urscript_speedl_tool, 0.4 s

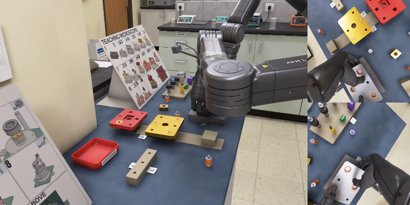R 226 374 945, -32 75 -58, 29 66 69, 35, tips 15 22 124, 21 72 126, 5 73 125, -13 73 122, -27 75 109. L 151 376 868, 16 78 61, 30 -62 72, 37, tips 15 -21 125, 21 -72 125, 4 -73 125, -13 -73 122, -27 -75 109. Base. Camera 439, -1 40 92, 100 2 0

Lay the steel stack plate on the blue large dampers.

speedl(in_tool([0.000, 0.012, 0.014, 0.00, 0.00, 0.00]), a=5) # right
rq_move(170) # right
set_thumb([0.000, 0.000, 0.000]) # right
set_index([0.000, 0.001, -0.003]) # right
set_middle([0.000, 0.000, 0.000]) # right
set_ring([-0.002, -0.002, -0.003]) # right
set_little([0.000, 0.000, 0.000]) # right
speedl(in_tool([-0.001, -0.011, 0.015, 0.00, 0.00, 0.00]), a=5) # left
rq_move(167) # left
set_thumb([0.000, 0.000, 0.000]) # left
set_index([0.000, 0.000, 0.000]) # left
set_middle([0.000, 0.000, 0.000]) # left
set_ring([0.000, 0.000, 0.000]) # left
set_little([0.000, 0.000, 0.000]) # left
set_base([0.000, 0.000, 0.000])
